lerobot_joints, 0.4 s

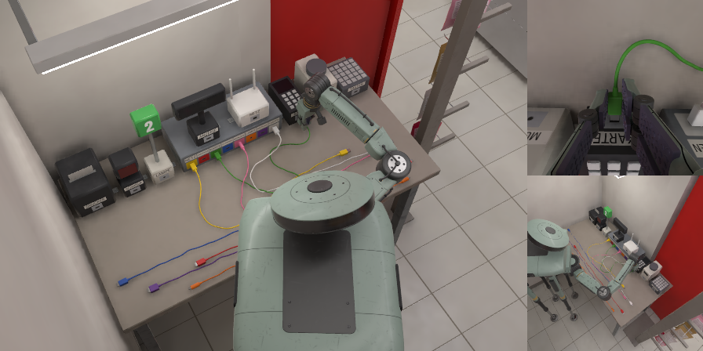R joints 53 96 -74 100 96 -94 18, 758 2 44, 16 10 -98, -52 85 0, 16. Torso joints 573. Base. Camera -577 99 1771, 54 2 -84, 3 -100 -1
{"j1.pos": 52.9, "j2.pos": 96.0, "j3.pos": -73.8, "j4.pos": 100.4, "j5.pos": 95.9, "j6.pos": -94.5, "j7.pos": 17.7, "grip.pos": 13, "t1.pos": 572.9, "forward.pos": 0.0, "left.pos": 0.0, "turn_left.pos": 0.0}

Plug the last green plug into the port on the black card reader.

{"j1.pos": 49.3, "j2.pos": 96.6, "j3.pos": -75.2, "j4.pos": 95.9, "j5.pos": 95.3, "j6.pos": -93.7, "j7.pos": 16.4, "grip.pos": 0, "t1.pos": 574.2, "forward.pos": -0.4, "left.pos": -0.2, "turn_left.pos": 0.0}
